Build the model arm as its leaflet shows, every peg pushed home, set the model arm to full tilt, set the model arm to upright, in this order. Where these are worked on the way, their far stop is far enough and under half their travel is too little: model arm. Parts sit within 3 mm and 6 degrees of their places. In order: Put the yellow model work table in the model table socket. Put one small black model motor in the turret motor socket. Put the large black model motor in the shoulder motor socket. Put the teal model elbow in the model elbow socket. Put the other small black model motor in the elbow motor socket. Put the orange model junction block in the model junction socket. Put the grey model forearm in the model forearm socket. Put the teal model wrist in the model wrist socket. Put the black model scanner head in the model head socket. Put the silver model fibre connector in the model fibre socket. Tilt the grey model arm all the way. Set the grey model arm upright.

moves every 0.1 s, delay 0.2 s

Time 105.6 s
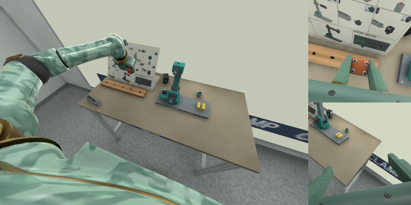C552 R626556246491550586587462532110e598482245 L461594391511589544594505466031e398545319 E521552

L541467486499501498500
L542468486499501498500
L543469486499502498500
L543471485498502498500
L543472485
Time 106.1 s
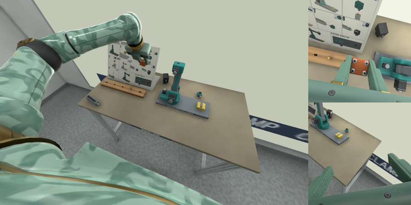C552 R626555246491550586587462532110e598482245 L483576384515589543593502464031e410537326 E521552

L545474485499500499500
L546475485
L546478485500500500500
L546481485500500501500
L541491486
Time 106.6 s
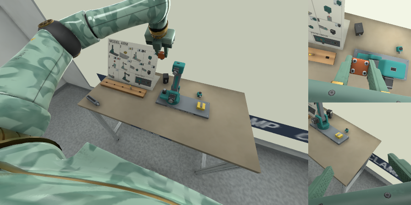C552 R626555246491550586587462532110e598482245 L508561376516590541593500464031e429528331 E521552

L534500488
L519506493
L507507497
L501505499
hold
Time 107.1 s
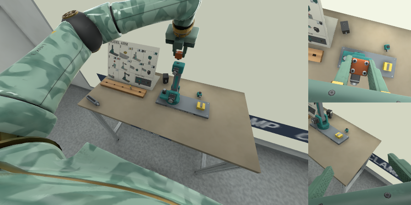C552 R626555246491550586587462532110e598482245 L525560370515590541593501464031e447523330 E521552

hold
hold
L501502500499500501504
L501505501
L501505501
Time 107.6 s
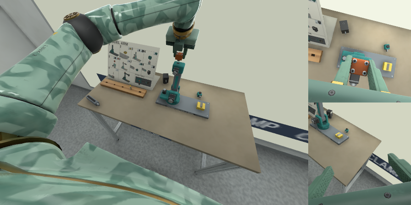C552 R626555246491550586587462532110e598482245 L526561370516590541593500464031e447524330 E521552

L500504500
L500504499
L499504499
L500504499
L500504500
